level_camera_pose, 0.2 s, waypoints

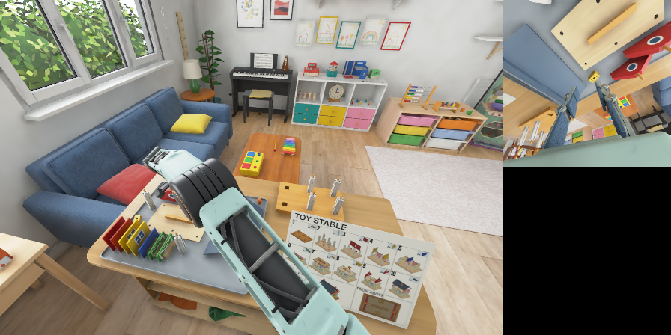R -223 631 584, 23 92 33, -83 0 56, 40. Base. Camera 810, 0 63 77, 100 0 0
R444658396523592533417500556040 B500500500

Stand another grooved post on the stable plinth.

R444658396523592533417501556040 B500517499
